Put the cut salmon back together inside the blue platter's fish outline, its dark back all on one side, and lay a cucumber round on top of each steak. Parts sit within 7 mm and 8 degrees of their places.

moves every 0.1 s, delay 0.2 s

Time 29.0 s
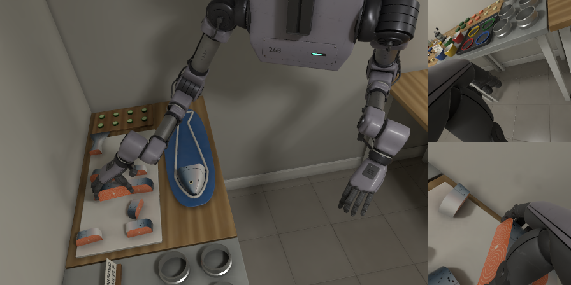C542 R403728448500600500401500484096t515497625i527616617m505615619r483612619l459607599e470672525 L594716418500600500573500568096t515512623i526395624m505394625r484394622l460398603e635661510

R550501531500501499500i501494502m499494501
R550501531i501494502m499494501
R549500530500501500500i501494502m499494501
R549500530i501494502m499494501
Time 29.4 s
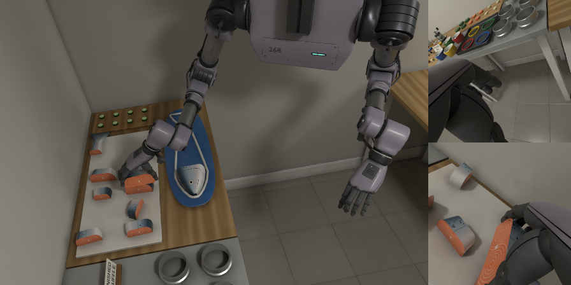C542 R424728461500600500401500485096t515497625i527616617m505615620r483612619l459607599e485670541 L595716418500600500573500568096t515512623i526395624m505394625r484394622l460398603e635661510

R549500530500501499500i501494502m499494501
R549500530500501499500t500513502i501495502m499494501
R548500530i501495502m499494501
R542500526500501500500i501495503m499494502
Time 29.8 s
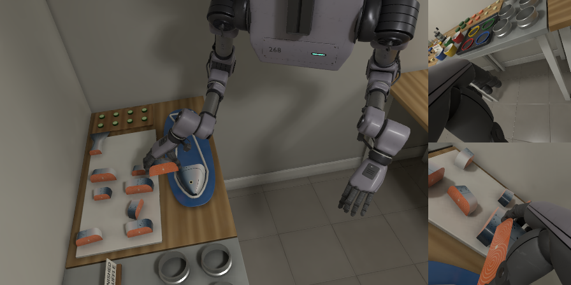C542 R444728474500600500401500487096t515497625i527616617m505615620r483612619l459607599e507666552 L594716418500600500573500568096t515512623i526395624m505394625r484394622l460398603e635661510

R534500521i501494503m499494502
R522500513t501512502i501494503m499493502
R511500507i501494502m499493501
Ri501494502m499493501
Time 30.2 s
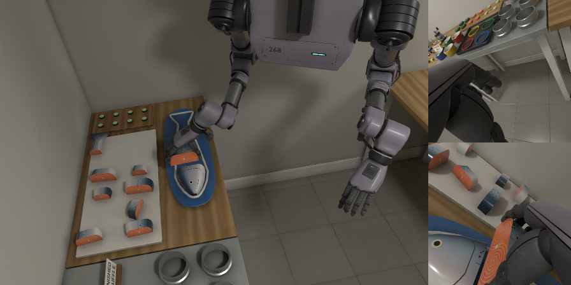C542 R462728485499600500401499488096t515497625i527616617m505616620r483612619l459607599e526659556 L595716418500600500573500568096t515512623i526395624m505394625r484394622l460398603e635661510

Ri501494502m499494501
Ri501494502m499494501
Ri501494502m499494501
R500500500i501495502m499493501
R500504500501501500500i501495503m499493502
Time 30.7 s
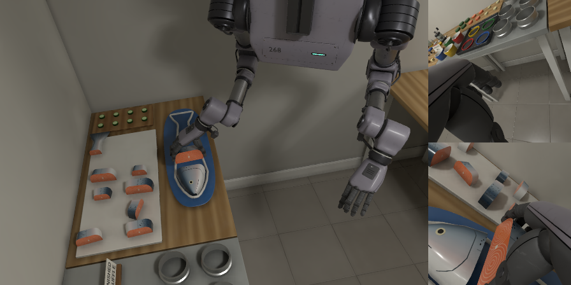C542 R462728485500600500401500488096t515497625i527616617m505615620r483612619l459607599e527658557 L594716418500600500573500568096t515512623i526395624m505394625r484394622l460398603e635661510

R500509500i501495503m499494502
R500519499502501500500i501494503m499493502
R499527499503501501500i501494502m499493501
R499530498503501501500i502494502m499493501
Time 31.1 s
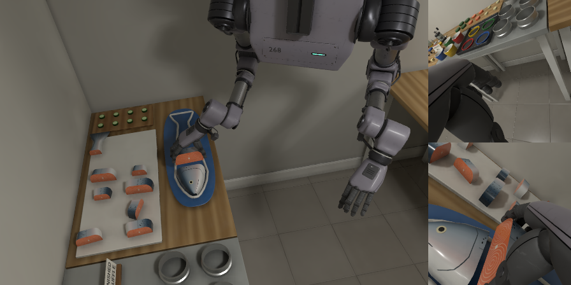C542 R462734485500600502401500489096t515497625i527617617m505616620r483612619l459607599e526660555 L594716418500600500573500568096t515512623i526395624m505394625r484394622l460398603e635661510

R500527498502501501500i502494502m499493501
R500520498502500501500i502494502m499493501
R500511497t500510502i501496502m499495501
R500505498t500504501i501498501m500498501
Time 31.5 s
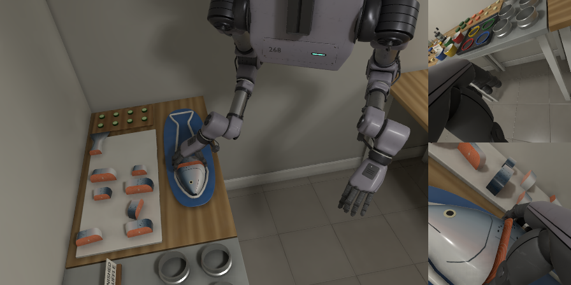C542 R462744484498600505401499490096t515497625i527616617m505615620r483612619l459607599e525664550 L595716418500600500573500568096t515512623i526395624m505394625r484394622l460398603e635661510

R501502498t500500499i500500501m500500501
Ri500500499m500500499r500501499l500501499
Rt500499499i500500499m500501499r500502499l500502499
R500500499t500499500i500501499m500501499r500502499
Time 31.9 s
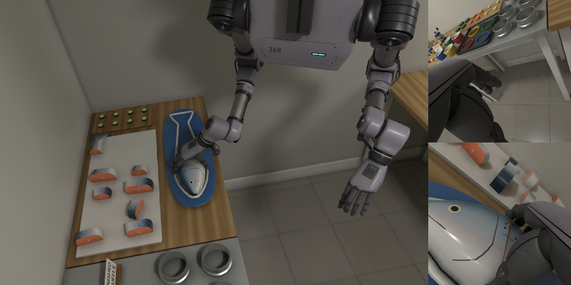C542 R462745484498600505401499490096t515496625i527618617m505617620r483612619l459607599e525665549 L594716418500600500573500568096t515512623i526395624m505394625r484394622l460398603e635661510

Rt500497499i500503498m500503498r500503498l499503498
Rt501489495i501507494m500506495r499507495l499505496
Rt500479491i501510492m500509493r499509493
Rt500476487i501510491m500509492r499507494l498507493
Rt500480488m500509492r499507494l498509490
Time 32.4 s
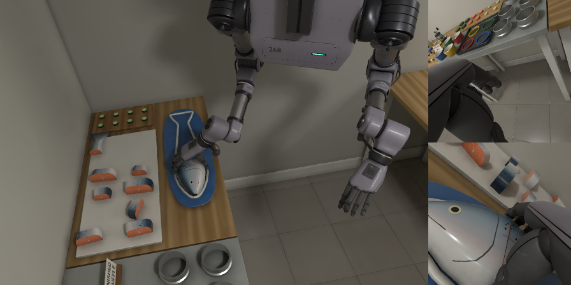C542 R462745484498600505401499490096t515484620i528625610m505624614r482620613l458613595e525665549 L594716418500600500573500568096t515512623i526395624m505394625r484394622l460398603e635661510

Rt500484489i500503497m500507494r499510491l498508491
Rt499482489r499508493
Ri500501500r499505495
Rr500502498l499503495
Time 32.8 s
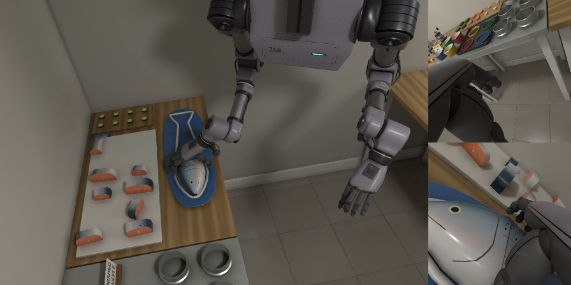C542 R462745484498600505401499490096t516472616i529631604m505633606r481630605l456621587e525665549 L594716418500600500573500568096t515512623i526395624m505394625r484394622l460398603e635661510

Rt500497497l499503495
Rt500498499
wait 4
R500498500
R500493500
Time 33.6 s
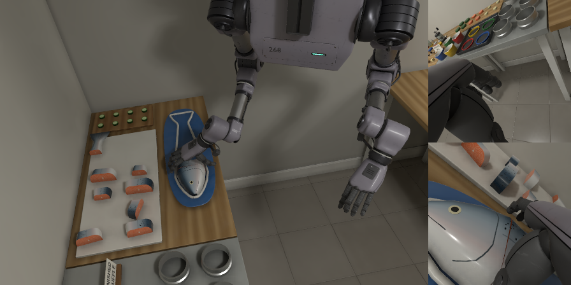C542 R462745484498600505401499490096t515463607i529632604m505634605r481633602l456623585e525665549 L594716418500600500573500568096t515512623i526395624m505394625r484394622l460398603e635661510

R500483500
R500474500
R499467499500499500500
R497468497500495500500t500500499i500497503m500497503r500498502l501497504
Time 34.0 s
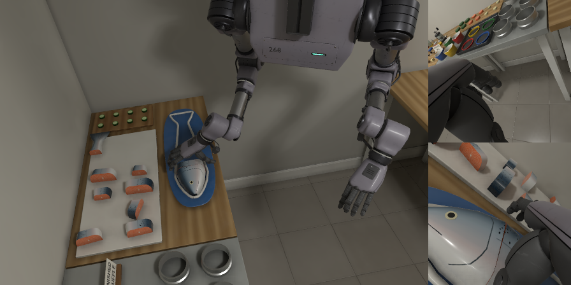C542 R462737484498600505401499490096t515463607i529632604m505634605r481633602l456623585e527663550 L594716418500600500573500568096t515512623i526395624m505394625r484394622l460398603e635661510

R493476493500487500500t500502501i499495505m500495505r501494506l501495506
R488488490500479500500t500503502i499495505m500494505
R483496487500472500500t500506504i499494505m500494505r501495504
R480499485499467500500t500505504i499494504m500494504r501495504l500499501
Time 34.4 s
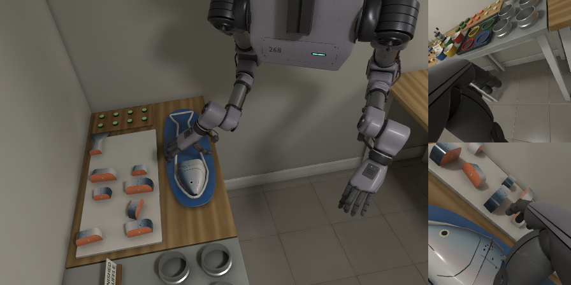C542 R459729481497600505404499473096t515464608i528628609m505629610r482628607l457618590e523661555 L595716418500600500573500568096t515512623i526395624m505394625r484394622l460398603e635661510

R479499485499465499500t500503503i500499501m500499500
R479499486499465499500t500504502i500497501m500499500
R479500486499464499500t500501500i500499501m500499501
R479500487499464499500t500503502m500500501
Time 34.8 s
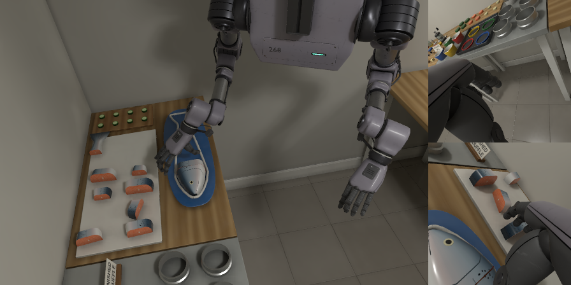C542 R450728474496600502433499425096t515470612i528622612m505625612r482623610l457618591e498656563 L595716418500600500573500568096t515512623i526395624m505394625r484394622l460398603e635661510

R479500489500465499500t500499500i500502499m500501500r500501500
R478500490500465499500i500501500m500500501
R479500491500466499500t500499500i500499500m500499501
R479500492499467499500i500499501r500499500
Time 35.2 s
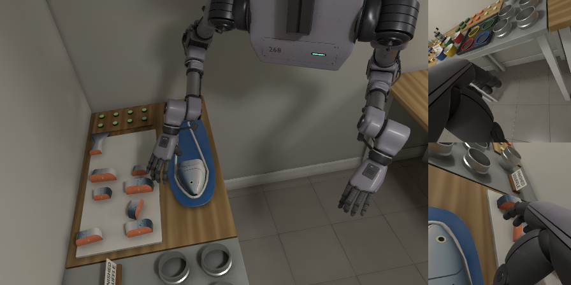C542 R441729469497600500479500402096t515470613i528624613m505625614r482624610l457618591e468644563 L594716418500600500573500568096t515512623i526395624m505394625r484394622l460398603e635661510

R481500493500470499500
R483500495500474499500
R484501496501475499500
R484501497501474499500
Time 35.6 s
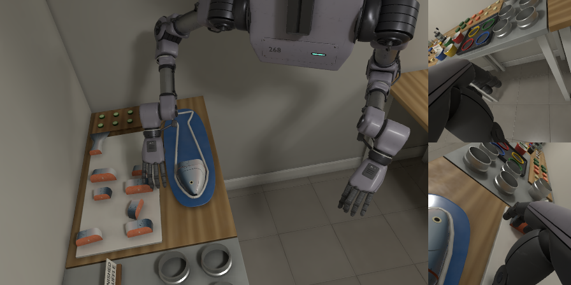C542 R433729466497600499521499402096t515470613i528623613m505624614r482623610l457618591e446632554 L594716418500600500573500568096t515512623i526395624m505394625r484394622l460398603e635661510

R484499496500472499500
R483499496500470499500
R480500497501467499500
R479500497501466499500
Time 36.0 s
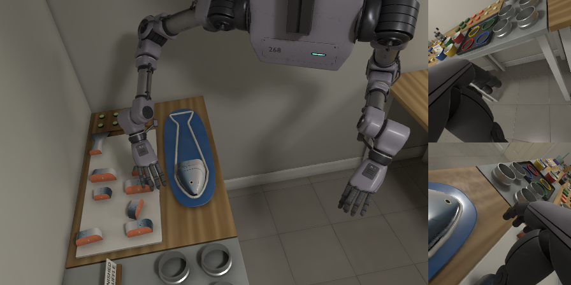C542 R426728465498600499555500416096t515470613i528623613m505624614r482623610l457618591e437631544 L594716418500600500573500568096t515512623i526395624m505394625r484394622l460398603e635661510

R478500498501464499500
R478501500501464499500
R478501501502464499500
R479501502502466500500
